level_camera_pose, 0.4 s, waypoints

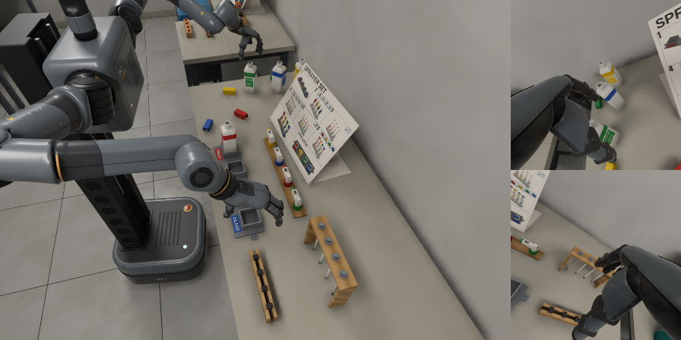R -8 637 406, -1 100 0, 100 1 8, 96, tips 17 -13 122, 29 106 123, 6 107 125, -18 107 121. L -22 693 1244, -1 100 -1, -76 -1 -65, 81, tips 17 2 124, 28 -96 125, 6 -96 125, -13 -40 66. Base. Camera 1720, 0 76 65, 100 0 0
R498659352499600500600501508096t500500500i500500500m500500500r500500500 L494673561499600499424499435081t500500500i500500500m500500500r500500500 B500500500

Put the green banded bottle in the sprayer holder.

L494672583499600499464499407082
